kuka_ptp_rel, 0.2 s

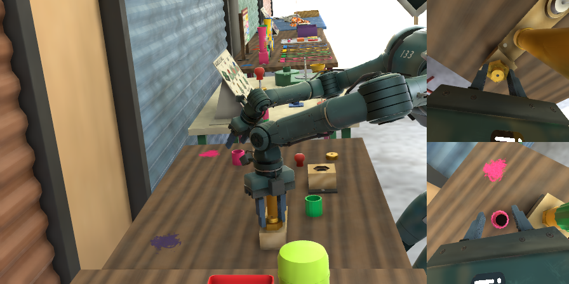R joints 65 30 -70 78 -150 88 84, 634 -256 797, 47 -39 -79, -65 -76 -1, 58. L joints 104 57 -122 95 -84 69 -23, 472 333 785, 0 0 -100, -86 -52 0, 41. Torso joints 292. Base. Camera 362 1486 1339, 19 -94 -29, -98 -17 -10

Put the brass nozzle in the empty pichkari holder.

L: PTP_REL {A1 2.84, A2 0.98, A3 1.37, A4 1.39, A5 1.14, A6 3.66, A7 0.19}
L: GRIP(31.9)
